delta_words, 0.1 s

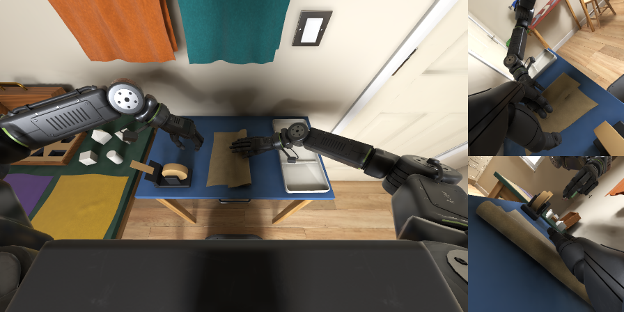R 64 540 333, -39 92 0, -92 -39 2, 25, tips 47 87 62, 22 121 81, 4 129 85, -14 122 81, -33 102 73. L -139 399 281, 0 100 0, -100 0 0, 30, tips 12 -18 105, 20 -61 105, 5 -61 105, -8 -33 55, -18 -33 50. Base. Head 0 58. Camera 1336, 0 85 53, 100 0 0

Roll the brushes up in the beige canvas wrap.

R down 14 tipaway 0 close 1t500500500i500499500m500499501r500499500l500502497 L right 0 open 1t500500500i500500500m500500500l500500500 B500500500
